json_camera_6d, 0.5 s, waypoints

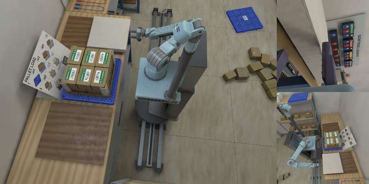R -67 -511 1668, -99 -10 3, 1 -39 -92, 61. Base. Camera 1391, 0 -39 -92
{"arm": {"position": [-0.067, -0.511, 1.668], "rotation": [-0.103, 0.917, -0.386, 0.006, -0.387, -0.922], "gripper": 0.061}, "base": [0.000, 0.000, 0.000]}

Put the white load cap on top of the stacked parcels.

{"arm": {"position": [-0.083, -0.511, 1.673], "rotation": [-0.105, 0.917, -0.386, 0.005, -0.388, -0.922], "gripper": 0.061}, "base": [0.000, 0.000, 0.000]}
